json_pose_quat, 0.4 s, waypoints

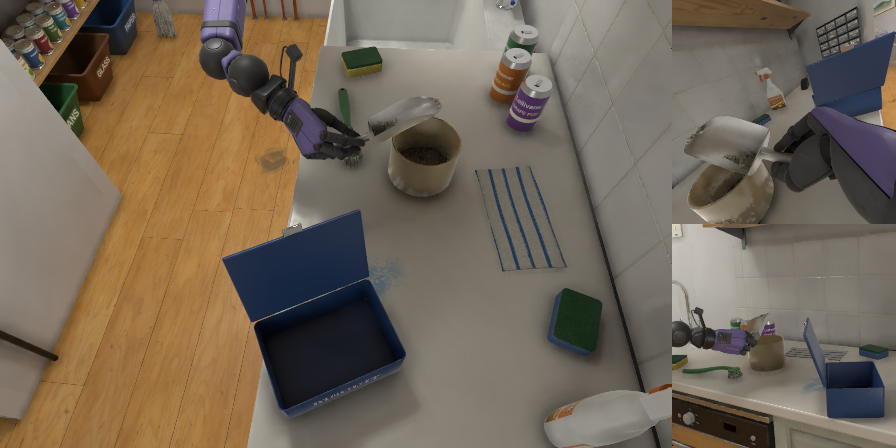R 562 312 129, -13 87 -47, 97 20 11, 10, tips 15 33 122, 24 58 122, 6 58 122, -8 29 64, -17 31 57. Base. Camera 1107 345 710, -53 -7 -85, -10 99 -3
{"arm": {"position": [0.562, 0.312, 0.129], "rotation": [0.367, -0.521, -0.682, -0.360], "gripper": 0.010, "thumb": [0.015, 0.033, 0.122], "index": [0.024, 0.058, 0.122], "middle": [0.006, 0.058, 0.122], "ring": [-0.008, 0.029, 0.064], "little": [-0.017, 0.031, 0.057]}, "base": [0.000, 0.000, 0.000]}

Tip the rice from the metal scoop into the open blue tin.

{"arm": {"position": [0.589, 0.277, 0.165], "rotation": [0.299, -0.545, -0.715, -0.321], "gripper": 0.000, "thumb": [0.018, 0.054, 0.114], "index": [0.021, 0.047, 0.118], "middle": [0.006, 0.051, 0.118], "ring": [-0.008, 0.029, 0.063], "little": [-0.016, 0.030, 0.058]}}
